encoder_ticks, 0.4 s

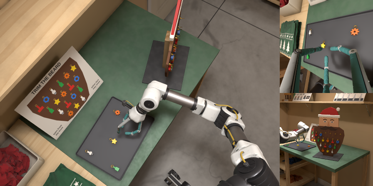R joints 31 33 -35 91 -111 76 -51, 538 -35 84, 12 55 -82, -13 -81 -57, 34, tips 0 -24 200, 20 11 199, -20 12 199. Torso joints 500. Base. Camera 195 87 1415, 31 -23 -93, -66 -75 -3
2406,2426,1649,3085,786,2917,1465,34,0,-24,200,20,11,199,-20,12,199,500,0,0,2048

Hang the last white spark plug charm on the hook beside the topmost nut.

2607,2188,1507,2857,623,3070,1727,34,0,-24,200,20,11,199,-20,12,199,500,0,0,2048
